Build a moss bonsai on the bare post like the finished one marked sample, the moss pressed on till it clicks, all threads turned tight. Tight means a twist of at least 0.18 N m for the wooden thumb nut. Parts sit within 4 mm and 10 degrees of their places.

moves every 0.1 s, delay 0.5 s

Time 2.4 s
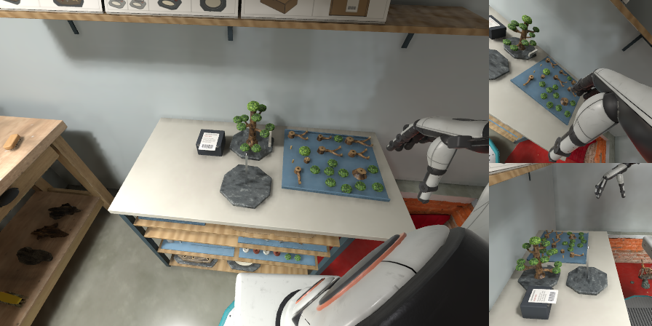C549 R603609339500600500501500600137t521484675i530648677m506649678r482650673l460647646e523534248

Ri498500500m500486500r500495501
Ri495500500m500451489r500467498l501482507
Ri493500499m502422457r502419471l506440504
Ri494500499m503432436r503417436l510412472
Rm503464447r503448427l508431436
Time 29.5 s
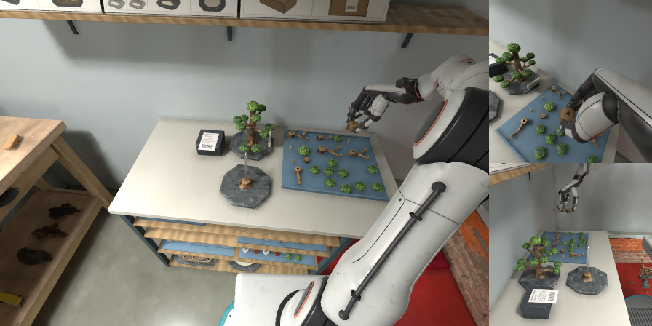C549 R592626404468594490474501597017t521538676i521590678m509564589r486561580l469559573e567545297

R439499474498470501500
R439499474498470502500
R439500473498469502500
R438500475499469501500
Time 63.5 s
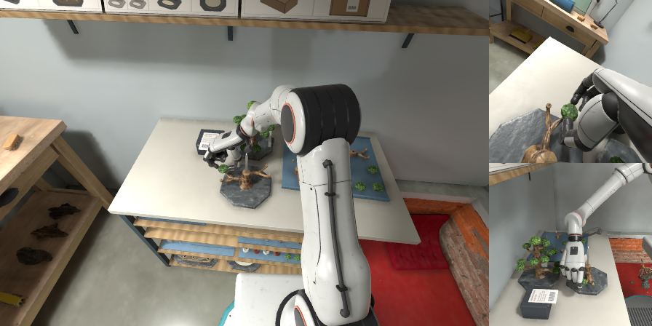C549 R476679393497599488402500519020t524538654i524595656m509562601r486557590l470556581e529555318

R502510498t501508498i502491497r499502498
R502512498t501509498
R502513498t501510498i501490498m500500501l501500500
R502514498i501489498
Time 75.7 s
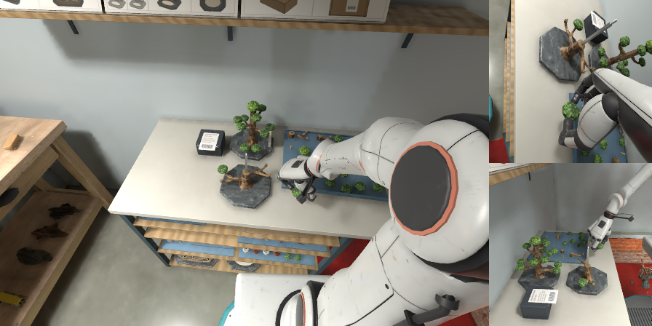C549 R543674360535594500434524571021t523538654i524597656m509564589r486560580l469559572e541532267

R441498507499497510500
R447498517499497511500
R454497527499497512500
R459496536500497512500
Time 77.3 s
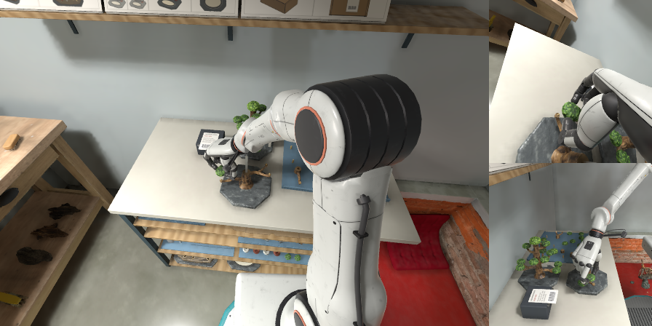C549 R476674384500600500419500559021t524538655i524597656m509564589r485561580l469560572e530541296

hold
hold
R501501497
R500503493
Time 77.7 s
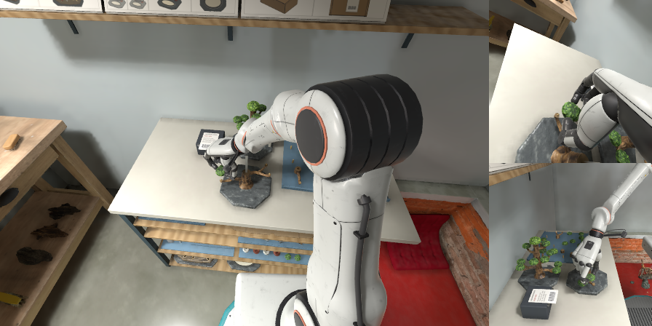C549 R476674384500600500419500559021t525538655i524597656m509564589r485561580l469560572e530541296

R499505490
R500506489
R500506493
R500504497
R501504499
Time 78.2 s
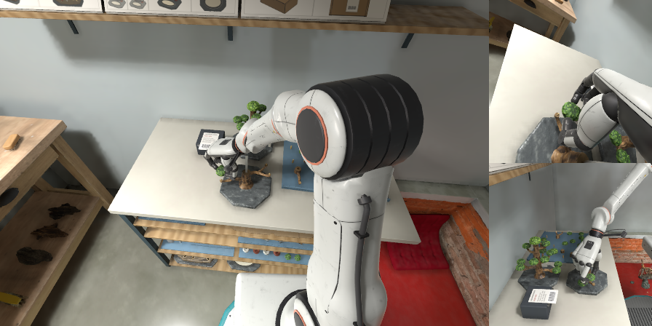C549 R476675383499600500419499559021t525538655i524597656m509564589r485561580l469560572e530541296

R502503499
R501503499
R501503499
R501504499
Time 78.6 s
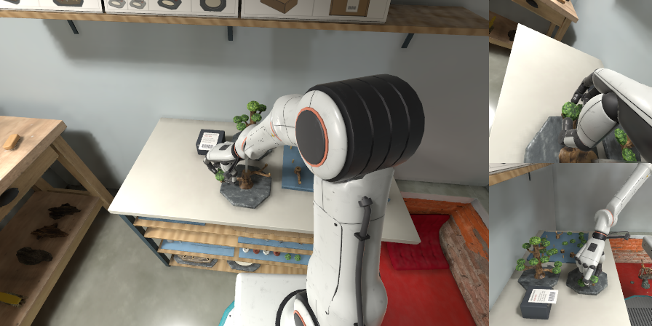C549 R476677380499600500419499559021t525538655i524597656m509564589r485561580l469560572e529541296

R501504499
hold
R501500499
hold
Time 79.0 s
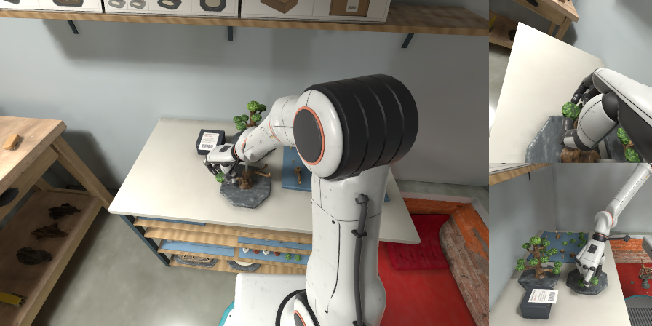C549 R476679380499600500419499559021t525538655i524597656m509564589r485561580l469560572e529541297

hold
Rt500503499i501496499
Rt499500500i500499500
Rt500499500i500501500
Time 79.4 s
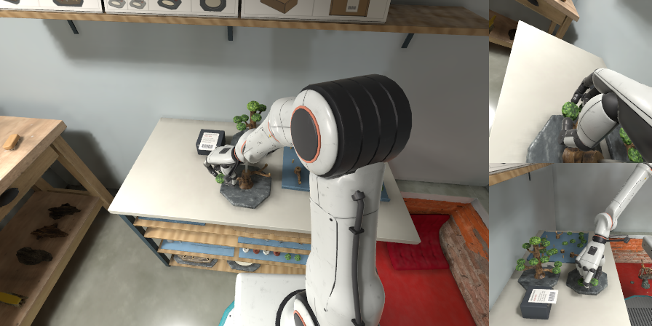C549 R476680380499600500419499559021t525538655i524597656m509564589r485561580l469560572e529542298

Rt500498500i500502500
Rt500498500i500502500
Rt500498500
hold
Rt500498500m500499503r500499502l500499502
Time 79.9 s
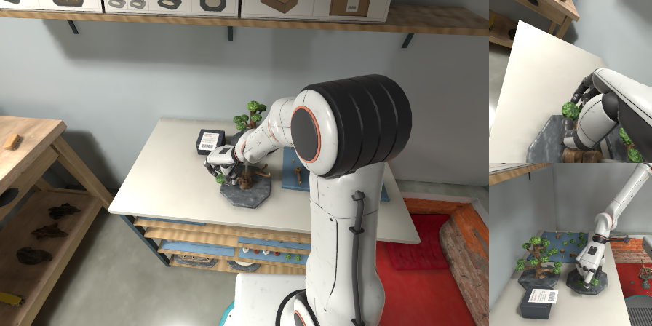C549 R476680380499600500419499559023t524537655i524598656m509564589r485561580l469560572e529542298

Rt499499500i499500500m500499508r501496504l500500504
Rt499499500m500497510r501497509l501498505
R501498499m500498510r500499506l502497508
R501495499m500500508r500500504
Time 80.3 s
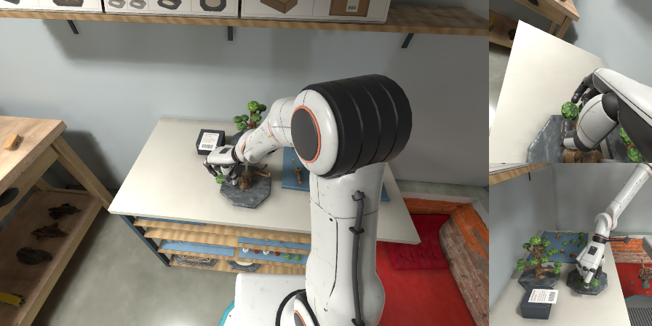C549 R476680380499600500419499559026t524535655i524600656m509564589r485561580l469560572e529542298

R501494499m500501506r500500503l500500504
Ri500501500r500500503l500500503
Rr500500503
Rr500500503
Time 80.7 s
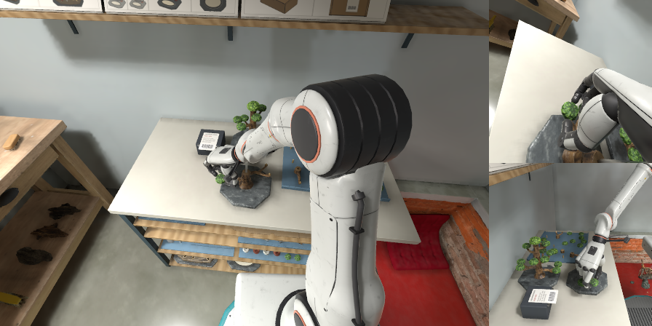C549 R476680380499600500419499559026t524533655i523600656m509561599r486557587l469557578e529542298

Rr500500503l501499501
Rt501507500i501494500
Ri502489500
Ri501490500
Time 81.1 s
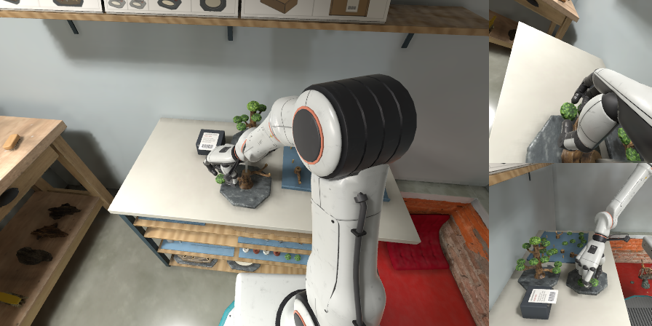C549 R476679380499600500419499559027t523533655i523600656m509562605r486557591l469556583e529541297

Rt500498500i500500499
Rt500502498i500498498m500500499r500500499l500500499
Rm500500497r500500497l500501497
Rt500504499i500496499m500500496r500500496
Rl500501497
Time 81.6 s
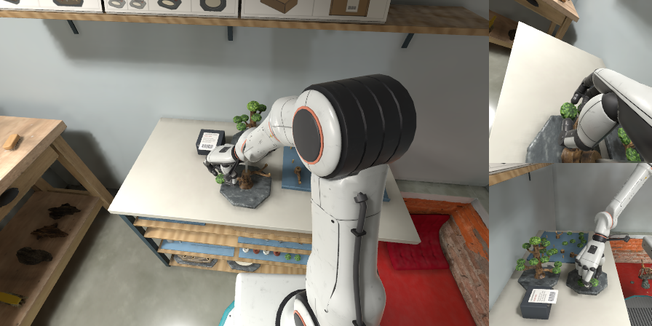C549 R476679380499600500419499559019t524538655i525594657m509562605r486557594l470555585e529541297

R501501499t500505499i501495499m500500497r500501498
R501504499i501494498r500501498l501500498
R501506499t500506498m500500498r500501498
R501508499i501493498m500500498l501500498
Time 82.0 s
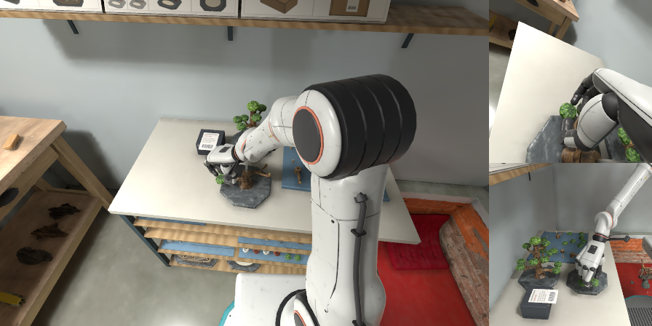C549 R476679380499600500419499559019t524538654i524594656m509562603r486557592l470556583e529541297

R501510499t500507499i501492498r499500498
R501511499
R501512498t501509499i502491498m500501498r500501498l500501499
R502514498
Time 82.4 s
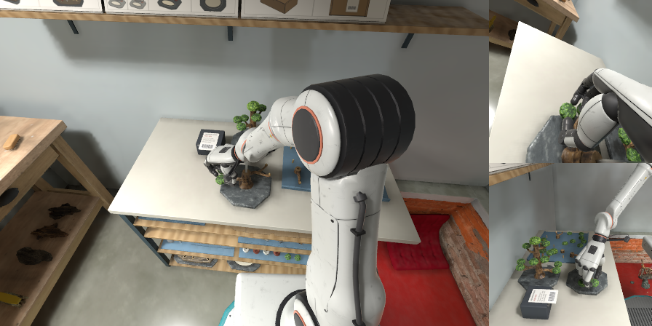C549 R476680380499600500419499559019t524538654i524594656m509562600r486558589l470556580e529542298

R502513497t501510497i502490497r500501498l500501499
hold
Rt501512497i501489498m500500498l500500499
hold
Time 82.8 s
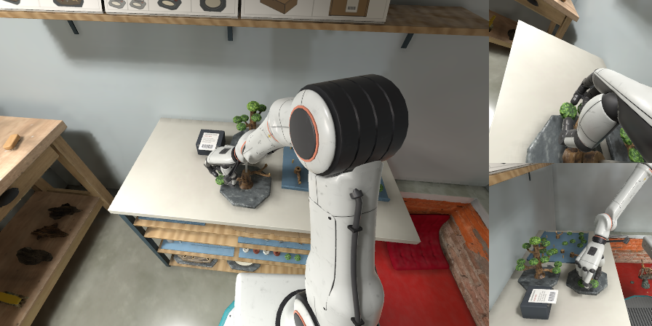C549 R475682381499600500419499559019t524538654i524594656m509562598r486558587l470557579e528542300

Rt501514497i501488498m500500498r500501498l501500498
hold
hold
Rt502516496i502487497m500500498r500500499
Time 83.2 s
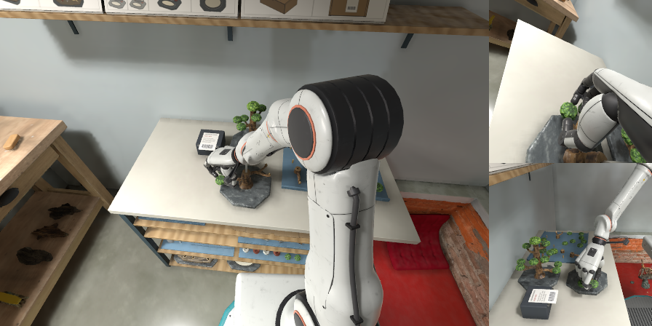C549 R475683381498600501419498559021t524537654i525594654m509563596r486559585l469558577e528543300

R503507497t501508498i501493499m500500499
R503501497t499500500i500499500m500500501r500500501
R502498498t500499500i500501500m500500501r500500501
R502499498t500498500i500501500m500500501
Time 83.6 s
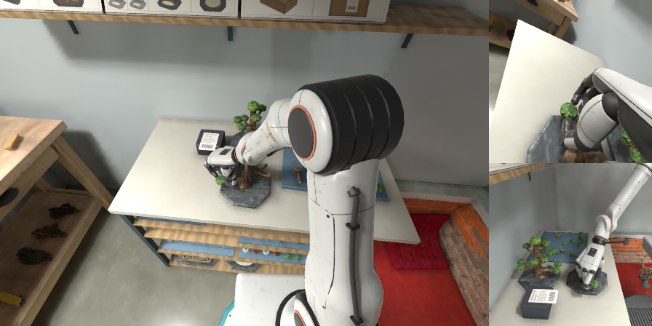C549 R475682381498600501419498559021t524536654i525594654m509563594r486560583l470558575e528543300

Rt500498500i500502501
Ri500501501
hold
hold
hold
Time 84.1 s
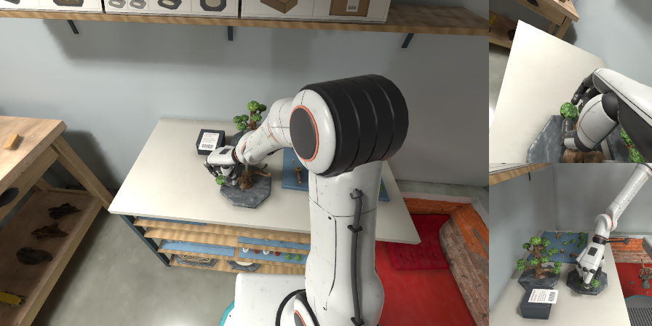C549 R476681380499600501419499559022t523535654i525595653m509563594r486559584l470558575e529542299

hold
Rt500503500i499502502m499499512r500498510l500498509
Rt501506499i500500501m499499510r500498508l500498508
Ri500499501m500500503r499499503l500499503
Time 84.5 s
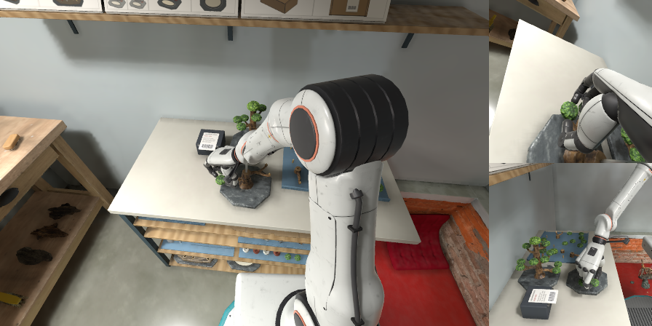C549 R476682380499600500419499559025t523534654i524596654m509563594r486559584l470558575e528542299

Rm500500495r499500496l501501497
Rt500503500
R500498499m500500496r500501496l501501497
R500497499i500498499m500501496r500501497l500501497
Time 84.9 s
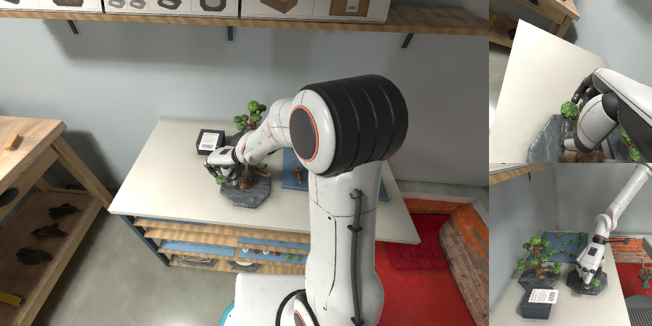C549 R476682380499600500419499559023t523536654i524597656m509561603r486557591l470556582e528542299

R501496499r500501497
R501495498r500501498
R501495498
R500495498t501503499l501500499
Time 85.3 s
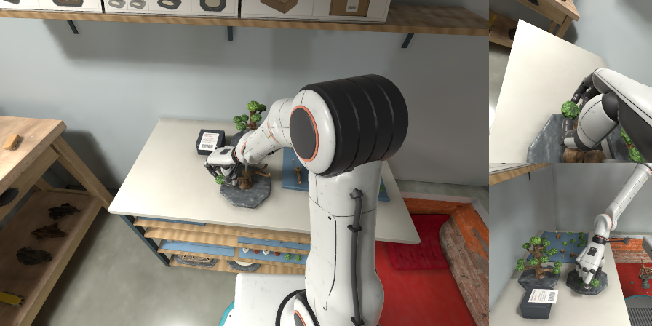C549 R476682380499600500419499559021t523537654i524597656m509562598r486558587l470557579e528542299

R500495498
R500496498
R500497499
hold
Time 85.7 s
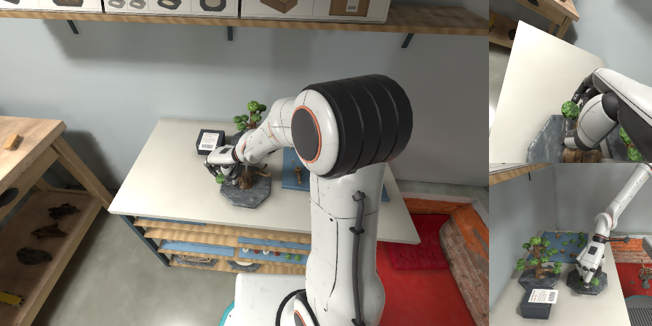C549 R476680380499600500419499559022t523537655i524597656m509563595r486559584l469558576e529541297

hold
hold
R500503499t501502500i500499500
R500506499t500499500i500499500
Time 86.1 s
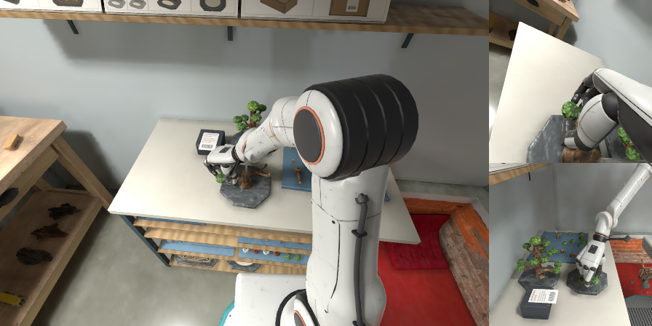C549 R476679380499600500419499559022t523537655i524597656m509563595r486559584l470558576e529541297

R500503499i500501500
R501496499t500498500i500502500
R501488499t500498500i500503500
R503483496t499497500i499503501
R512479482t499496502i499503502m500499504r500499503l500499502
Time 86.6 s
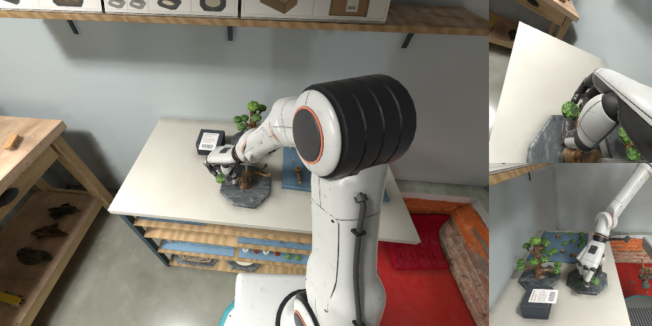C549 R476680380499600500419499559022t523536655i524597656m509563595r486559584l470558576e529542298

R522477466499499500500m500499507r500501505l500498506
R529479456499498500500m500500508r500500505
R532484455498498500500t501500500m500500506r500501505l501499506
R540487462497498500500m500500504l501500503
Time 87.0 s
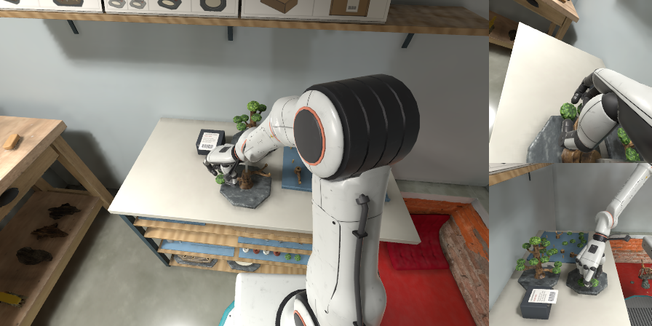C549 R476676379499600500419499559026t523534655i524600656m509563595r486559584l470558576e530540294

R548489472497498500500r500500503l501500502
R557493484497498500500r500499502l500500501
R562496496497498500500
R564498507497498500500r500499501
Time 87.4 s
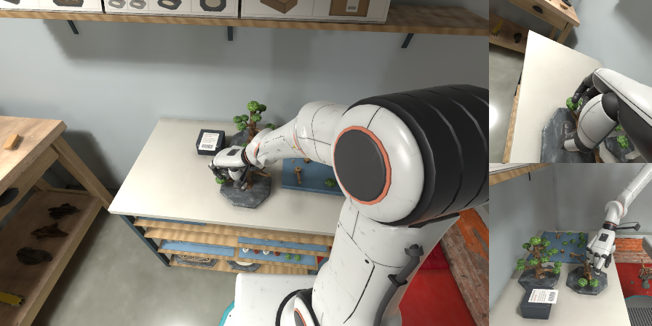C549 R488668363498600500418498557030t522531657i523602658m509562603r486559590l469556582e537533276

R566500514496498499500r500499501
R567501517496497499500
R568501517
R566501517498498499500
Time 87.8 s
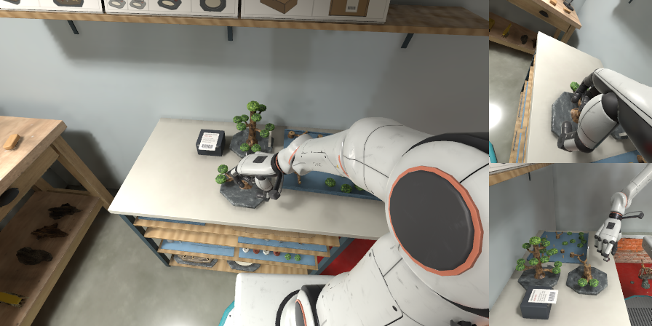C549 R511664356497600499417497555030t523531657i523602658m509562605r486558593l470555584e541532266

R566501517497498499500
R565501518497498499500
R564502520498498499500
R561506525498498499500
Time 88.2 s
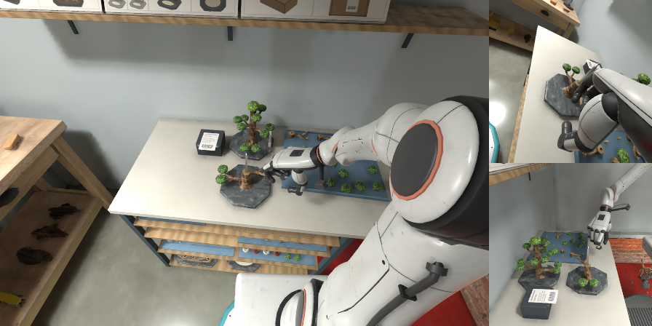C549 R539663363495600497415498552030t523531657i523602658m509562605r486557594l469555584e547534277

R559511531498498499500
R551515537499498499500
R544519542499498499500
R536522544499498499500
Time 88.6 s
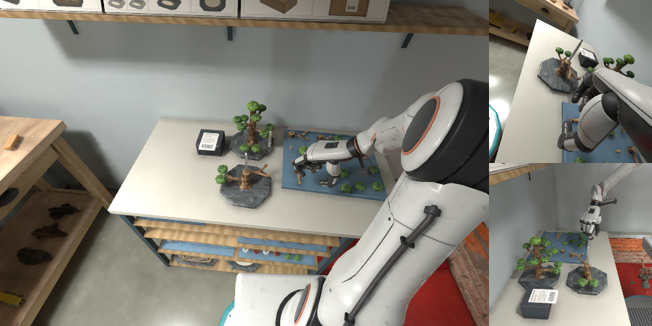C549 R566664371495600494413498550030t523531657i523602658m509562605r486557594l469555584e560540291

R529523545
R523522542501499499500
R519520538501499499500
R517518533501499499500
